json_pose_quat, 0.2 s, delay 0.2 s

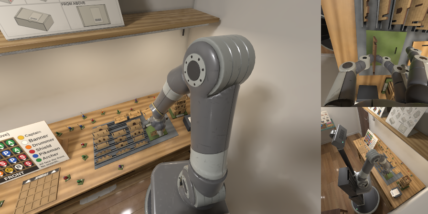R 417 135 908, 9 4 -100, 94 34 10, 0, tips 0 -12 176, 30 94 177, 0 10 178, -30 94 177. Base. Camera 17 150 1644, 64 -5 -77, -8 -100 0
{"arm": {"position": [0.417, 0.135, 0.908], "rotation": [0.026, 0.574, 0.818, 0.040], "gripper": 0.000, "thumb": [0.000, -0.012, 0.176], "index": [0.030, 0.094, 0.177], "middle": [0.000, 0.010, 0.178], "ring": [-0.030, 0.094, 0.177]}, "base": [0.000, 0.000, 0.000]}

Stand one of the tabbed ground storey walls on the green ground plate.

{"arm": {"position": [0.418, 0.136, 0.900], "thumb": [0.000, 0.000, 0.170], "middle": [0.000, -0.009, 0.168]}}
